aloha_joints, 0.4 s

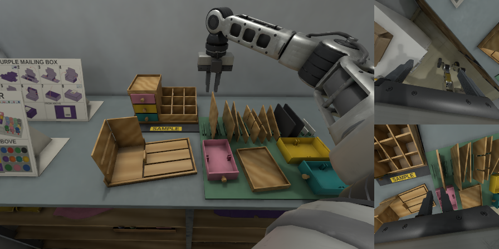R joints 93 53 -82 72 89 -100 49, 517 -376 1075, 0 0 -100, -50 -87 0, 19. L joints 105 67 -80 102 101 -112 38, 401 339 1158, 0 0 -100, 0 -100 0, 110. Torso joints 466. Base. Head -30 41. Camera 113 -42 1347, 65 -37 -66, -49 -87 0
[1.826, 1.169, -1.394, 1.787, 1.768, -1.948, 0.666, 1.00, 1.624, 0.933, -1.433, 1.265, 1.551, -1.752, 0.851, 0.18, 0.466, 0.000, 0.000, 0.000, -0.517, 0.718]

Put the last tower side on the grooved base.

[1.827, 1.169, -1.394, 1.787, 1.768, -1.949, 0.666, 1.00, 1.563, 0.964, -1.439, 1.222, 1.523, -1.686, 0.775, 0.18, 0.466, 0.000, 0.000, 0.000, -0.517, 0.718]
